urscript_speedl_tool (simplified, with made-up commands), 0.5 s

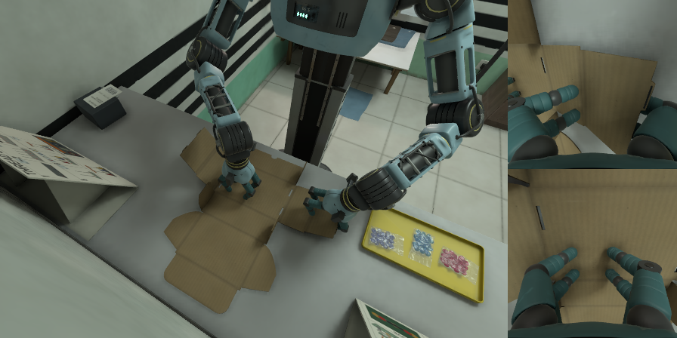R -46 635 373, 0 100 0, 89 0 -46, 40, tips 18 -28 131, 19 28 131, -19 28 131, -19 -28 131. L 176 638 288, -34 93 17, 82 38 -43, 30, tips 19 23 109, 19 -24 109, -19 -24 109, -19 23 109. Base. Camera 653, -1 82 57, 100 1 0

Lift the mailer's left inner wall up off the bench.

right: speedl(in_tool([0.000, 0.000, 0.000, 0.00, 0.00, 0.00]), a=5)
right: rq_move(161)
right: set_thumb([0.000, 0.000, 0.000])
right: set_index([0.000, 0.003, 0.001])
right: set_middle([0.000, 0.000, 0.000])
right: set_ring([0.000, 0.000, 0.000])
left: speedl(in_tool([-0.001, -0.108, -0.062, 0.00, 0.00, 0.00]), a=5)
left: rq_move(186)
left: set_thumb([0.000, 0.000, 0.000])
left: set_index([0.000, 0.000, 0.000])
left: set_middle([0.000, 0.000, 0.000])
left: set_ring([0.000, 0.000, 0.000])
set_base([0.000, 0.000, 0.000])
